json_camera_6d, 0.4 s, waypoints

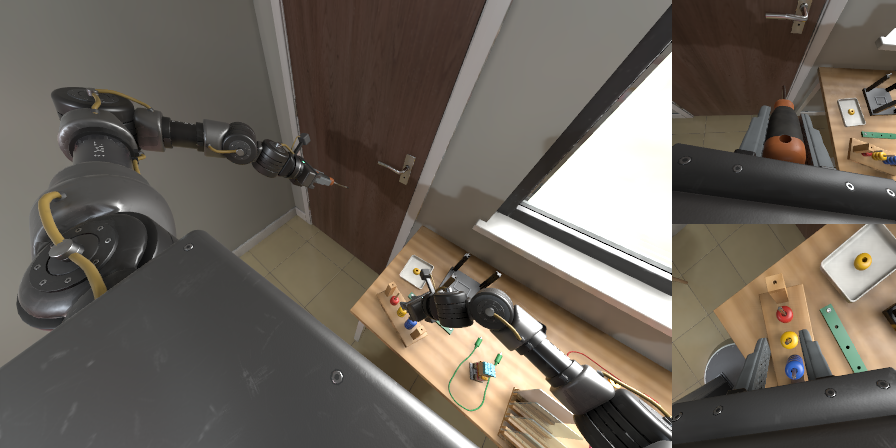R 237 253 725, -18 26 95, 91 -33 27, 35. L -41 -150 738, 61 8 79, 56 65 -51, 32. Base. Camera 869, 0 -62 -79
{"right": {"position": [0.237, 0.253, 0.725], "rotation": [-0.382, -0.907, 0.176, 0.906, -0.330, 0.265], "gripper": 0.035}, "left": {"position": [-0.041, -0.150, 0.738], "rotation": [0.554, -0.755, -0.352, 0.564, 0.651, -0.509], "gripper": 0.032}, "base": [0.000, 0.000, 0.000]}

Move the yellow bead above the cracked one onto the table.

{"right": {"position": [0.238, 0.300, 0.785], "rotation": [-0.379, -0.908, 0.177, 0.909, -0.330, 0.255], "gripper": 0.035}, "left": {"position": [-0.040, -0.150, 0.738], "rotation": [0.554, -0.754, -0.353, 0.563, 0.651, -0.508], "gripper": 0.000}, "base": [0.000, 0.000, 0.000]}
